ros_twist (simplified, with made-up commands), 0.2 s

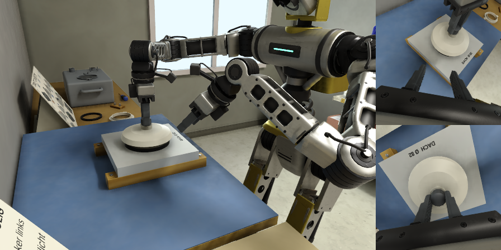R 483 -181 141, 0 0 -100, 25 97 0, 29. L 426 -11 177, 33 -58 -74, -87 -49 0, 54. Base. Camera 778 603 457, -46 -81 -37, -87 49 1

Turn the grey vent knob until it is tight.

right_twist: {linear: {x: 0.000, y: 0.000, z: 0.000}, angular: {x: 0.00, y: 0.00, z: -0.02}}
right_gripper: {position: 0.043}
left_twist: {linear: {x: 0.000, y: 0.000, z: 0.000}, angular: {x: 0.00, y: 0.00, z: 0.00}}
left_gripper: {position: 0.054}
cmd_vel: {linear: {x: 0.000, y: 0.000}, angular: {z: 0.00}}
